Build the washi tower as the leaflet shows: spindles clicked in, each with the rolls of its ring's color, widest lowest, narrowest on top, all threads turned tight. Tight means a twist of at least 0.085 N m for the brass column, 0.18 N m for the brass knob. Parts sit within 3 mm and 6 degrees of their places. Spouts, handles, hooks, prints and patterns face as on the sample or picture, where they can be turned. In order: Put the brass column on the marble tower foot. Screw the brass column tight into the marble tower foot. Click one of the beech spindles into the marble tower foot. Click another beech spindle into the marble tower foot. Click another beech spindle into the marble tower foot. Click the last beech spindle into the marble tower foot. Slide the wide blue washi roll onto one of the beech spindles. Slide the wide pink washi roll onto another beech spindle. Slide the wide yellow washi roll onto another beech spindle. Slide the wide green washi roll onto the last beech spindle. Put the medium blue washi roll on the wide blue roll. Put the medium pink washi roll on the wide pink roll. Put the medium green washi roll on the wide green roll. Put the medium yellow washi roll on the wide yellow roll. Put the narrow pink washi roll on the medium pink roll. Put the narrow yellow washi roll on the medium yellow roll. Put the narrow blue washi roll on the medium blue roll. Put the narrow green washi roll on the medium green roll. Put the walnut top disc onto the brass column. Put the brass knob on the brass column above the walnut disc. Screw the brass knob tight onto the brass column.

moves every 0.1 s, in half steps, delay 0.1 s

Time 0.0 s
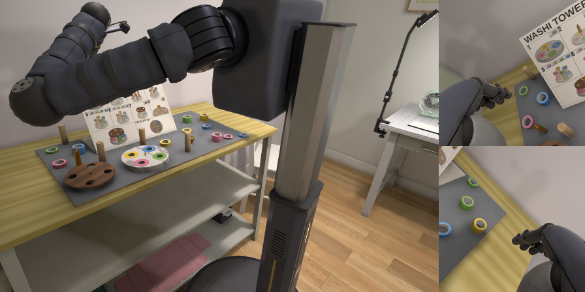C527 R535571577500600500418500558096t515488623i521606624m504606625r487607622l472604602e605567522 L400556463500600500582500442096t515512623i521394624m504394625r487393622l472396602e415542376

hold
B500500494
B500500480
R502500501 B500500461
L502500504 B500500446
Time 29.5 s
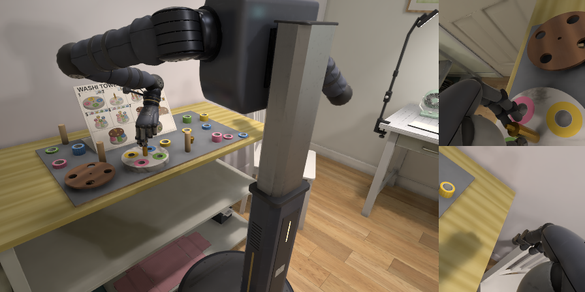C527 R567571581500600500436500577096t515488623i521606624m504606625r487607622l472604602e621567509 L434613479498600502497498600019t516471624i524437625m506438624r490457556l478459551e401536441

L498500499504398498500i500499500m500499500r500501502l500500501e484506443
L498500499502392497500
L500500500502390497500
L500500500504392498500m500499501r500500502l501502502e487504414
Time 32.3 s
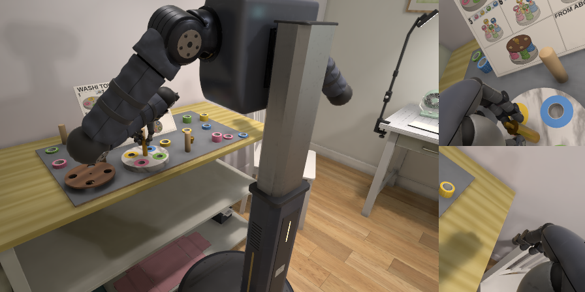C527 R567572581500600500436500577096t515488623i521606624m504606625r487607622l472604602e621567509 L434613479498600502590503457012t515467624i524440626m506440624r490460565l479461559e422572393

L500500500499590502500t501494499i499505499m500501500r500500497l501500497
L500500500497606501500t500493498r500500497l501499498e438392445
L501500498497610501500t500492498i499506498m500502499l501499498
L501502498497602501500r500500497l500500498
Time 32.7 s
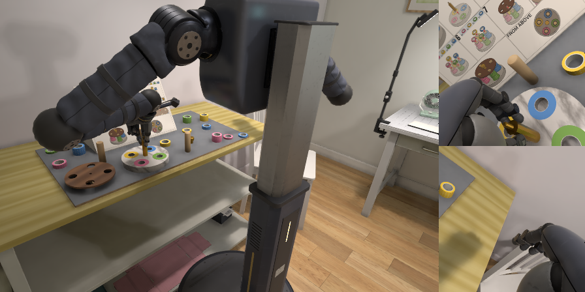C527 R567571581500600500436500577096t515488623i521606624m504606625r487607622l472604602e621567509 L433613479498600501544502410012t515467624i524440626m506440625r490460561l479460555e410552382

L501502498500588500500l500500498
L501500498500580500500t501493498m500503499r500499497l500500498
L501500498498574499500l500499498e471452520
L501500498498570499500
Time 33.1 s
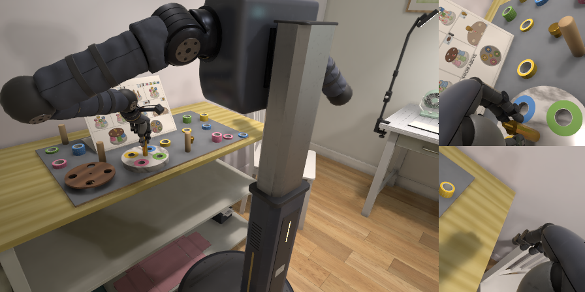C527 R567571581500600500436500577096t515488623i521606624m504606625r487607622l472604602e621567509 L433613479497600502480501402011t514466624i524440626m506440625r490459558l479460553e404540383

L500500500499568502500t502493498r500499498l500499499
L501500498499572502500
L501500498497578501500t502495499i499505499m500501499r500499499
L503500499497584501500m500502499
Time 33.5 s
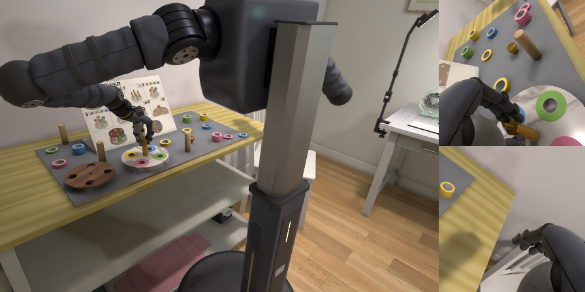C527 R567571581500600500436500577096t515488623i521606624m504606625r487607622l472604602e621567509 L433613479497600502434500425011t515466624i525440626m506440625r490458556l478459551e401538391

L503500499497594501500t502493498i498506498
L503500499497602501500t501495498i499504498r499499501
L501500498499608502500l500500501e492514592
L501500498499610502500m500501500r500500501
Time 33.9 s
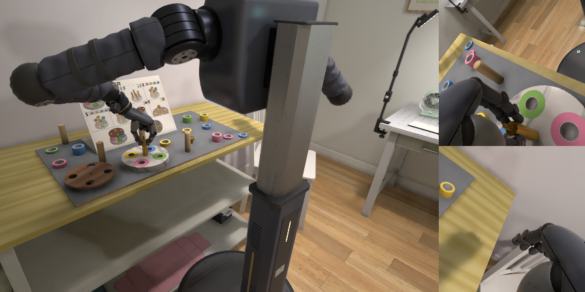C527 R567571581500600500436500577096t515488623i521606624m504606625r487607622l472604602e621567509 L433613480498600502401498486012t515468624i524441625m506441624r490458557l478459551e399542407

L501498498498610503500t502493499
L501498498498608503500e507502594
L501500498495608504500t501492498e507486591
L501500498495608504500t501490497i499504499m500501499
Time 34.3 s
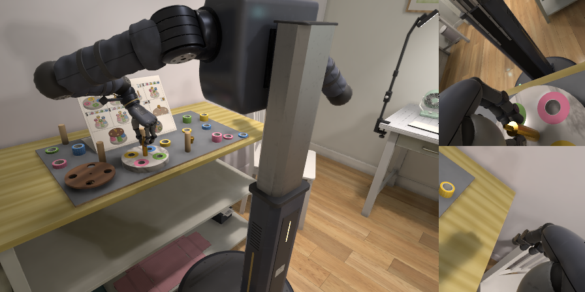C527 R567571581500600500436500577096t515488623i521606624m504606625r487607622l472604602e621567509 L434613480499600503422497562012t516468624i524441625m506441625r490458557l478459552e400542427

L502500497498610503500t500492497r500499499l501500499
L502500497498608503500t500493498l501500500e511480561
L501498498498590503500t500492498e506462558
L501498498499566502500t500491498
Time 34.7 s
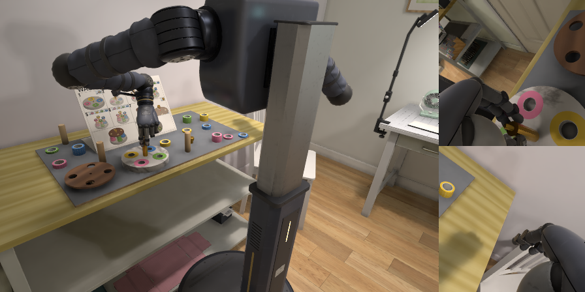C527 R567571581500600500436500577096t515488623i521606624m504606625r487607622l472604602e621567509 L434613480498600502490497599012t516468624i524441625m506441624r490457557l479459552e402537441

L501498498498538499500t500492498l500500499
L499500497498514499500t500493498i499504499
Lt500492498
L501498498t500491498
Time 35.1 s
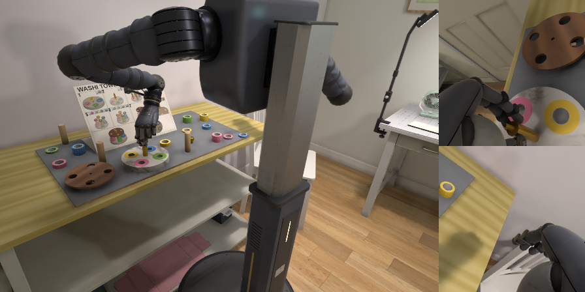C527 R567571581500600500436500577096t515488623i521606624m504606625r487607622l472604602e621567509 L434613480498600502514499599012t515468624i524441625m506441624r490457557l478459551e402536443

Lt500492498
L501500498502500501500t500496499i500502500
Lt500501500i500499500m500499500e499488506
Lt500502500i500498500m500498500
L501500498500496500500t500503500i500497500m500496500e500488507
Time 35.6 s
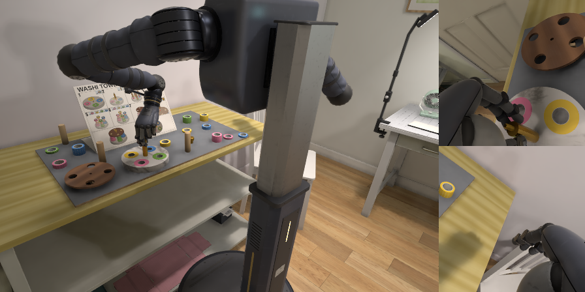C527 R567572581500600500436500577096t515488623i521606624m504606625r487607622l472604602e621567509 L434613479498600502515498599014t516470625i524440626m506441624r490457557l478459551e402534444

L501502498500478500500t500503500i500497500e498492499
L500500500501454498500
L499500502502426497500t500500499i500497500r500501502l500501501
L498500499502406497500t500499500m500498501r500502503l501503503
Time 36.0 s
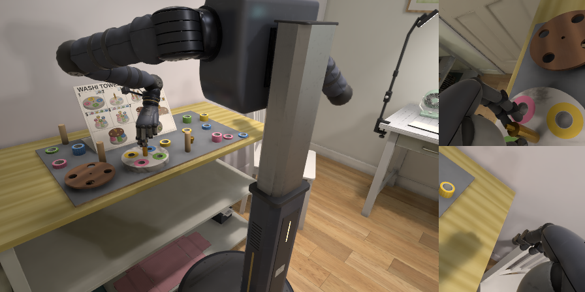C527 R567571581500600500436500577096t515488623i521606624m504606625r487607622l472604602e620567509 L434613479498600502491498600020t515472625i524437626m506437624r490457557l478459551e401534441

L498500499502394497500r500503504l500502505
L498500499504392498500r500502507
L498500499504392498500l501500503
L500500500502392497500r500499503l501500502
